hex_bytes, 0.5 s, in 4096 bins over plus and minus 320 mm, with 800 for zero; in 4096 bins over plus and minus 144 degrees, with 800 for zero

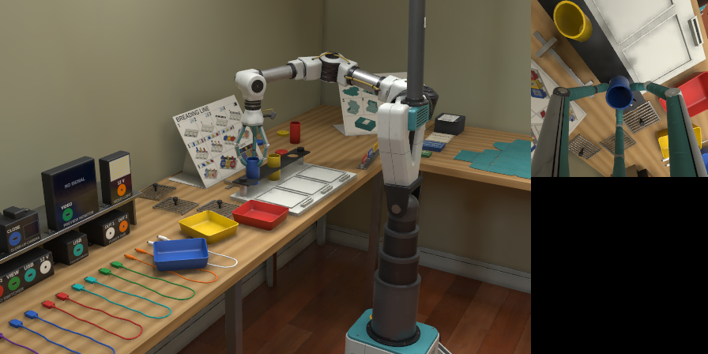R -45 813 2295, -1 100 -1, -10 -1 -99, 44, tips 0 -29 199, 24 14 199, -25 14 199. Base. Camera 1794, 0 35 93, 100 0 0

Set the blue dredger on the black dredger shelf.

7FE7FE895800800800D5A800800800800800800800800800800800800
